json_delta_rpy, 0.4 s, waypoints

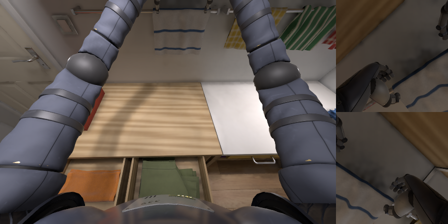R 808 -167 640, 61 1 -79, 79 1 61, 45, tips 15 17 125, 21 77 126, 4 77 125, -12 78 122, -27 80 109. L 805 47 638, 60 1 -80, -80 -1 -60, 46, tips 15 -16 124, 21 -77 125, 4 -77 125, -13 -78 122, -27 -79 109. Base. Head 0 52. Camera 126 0 732, 61 0 -79, 0 -100 0

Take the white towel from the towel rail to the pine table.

{"right": {"position": {"x": 24.0, "y": 0.0, "z": -20.0}, "rotation": {"roll": 0.0, "pitch": -0.3, "yaw": -0.1}, "grip": 0.45, "thumb": {"thumb_x": 0.3, "thumb_y": 0.6, "thumb_z": 0.0}, "index": {"index_x": -0.1, "index_y": -0.8, "index_z": 0.0}, "middle": {"middle_x": 0.1, "middle_y": -0.9, "middle_z": -0.1}, "ring": {"ring_x": 0.1, "ring_y": -0.7, "ring_z": 0.0}, "little": {"little_x": 0.0, "little_y": -1.0, "little_z": 0.0}}, "left": {"position": {"x": 24.0, "y": 0.0, "z": -20.0}, "rotation": {"roll": 0.0, "pitch": -0.5, "yaw": 0.0}, "grip": 0.44, "thumb": {"thumb_x": 0.0, "thumb_y": -5.0, "thumb_z": 0.0}, "index": {"index_x": 0.0, "index_y": 2.0, "index_z": 0.0}, "middle": {"middle_x": 0.1, "middle_y": 0.9, "middle_z": -0.1}, "ring": {"ring_x": 0.0, "ring_y": 0.7, "ring_z": 0.0}, "little": {"little_x": -0.1, "little_y": 0.7, "little_z": 0.0}}, "base": {"forward": -0.2, "left": 0.0, "turn_left": 0.1}}
